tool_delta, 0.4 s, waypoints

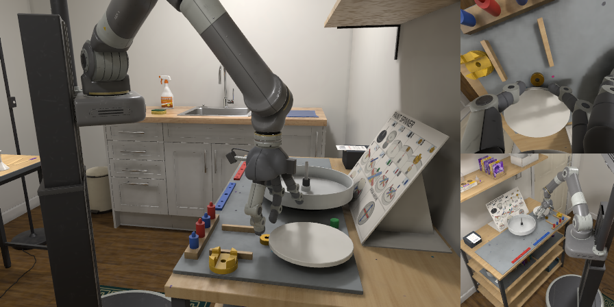R 79 349 731, 0 100 1, 54 0 84, 44, tips 0 -35 176, 30 123 159, 0 32 178, -30 123 159. Base. Camera 416, 0 25 97, 100 2 0

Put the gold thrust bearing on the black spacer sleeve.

R498502538499500498501t500500500i500502498m500500500r500502498 B500500500
